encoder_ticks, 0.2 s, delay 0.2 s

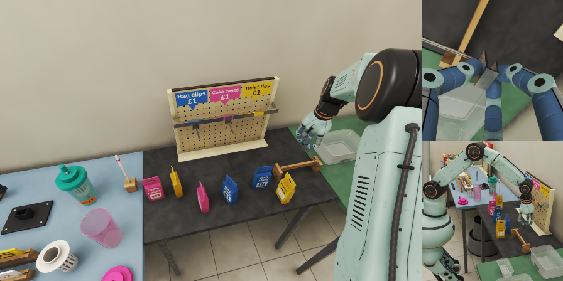R joints 32 36 85 9 48 -36, 497 -302 159, 11 -1 -99, 99 -2 11, 11, tips 0 -21 148, 7 6 147, -7 6 147. Torso joints 287. Base. Camera 50 191 739, 67 -16 -72, -24 -97 0
2412,2455,3017,2150,2593,1634,11,0,-21,148,7,6,147,-7,6,147,287,0,0,2048

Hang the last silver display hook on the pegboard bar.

2316,2414,2973,2115,2673,1753,0,0,-7,142,5,-1,144,-5,-1,145,287,0,0,2048
